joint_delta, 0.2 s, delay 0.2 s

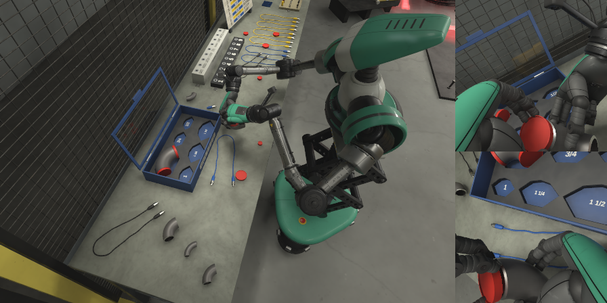R joints 57 27 -40 91 85 -79 75, 510 22 141, -48 82 -32, 72 15 -68, 40, tips 15 19 124, 23 74 125, 5 75 125, -10 43 56, -22 42 51. L joints 54 36 -35 122 45 -79 42, 515 52 192, 15 -31 -94, -93 28 -25, 41, tips 15 -18 124, 24 -74 126, 6 -74 125, -10 -43 56, -22 -42 51. Torso joints 241. Base. Camera 511 830 1020, 2 -60 -80, -100 -4 0

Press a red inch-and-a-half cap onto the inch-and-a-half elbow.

R500501500501501499501485t505538487i498479494m500480492r500500500l500500500 L492500499499495509502485t501486498i499507499m500508498r500500500l500500500 B500500500
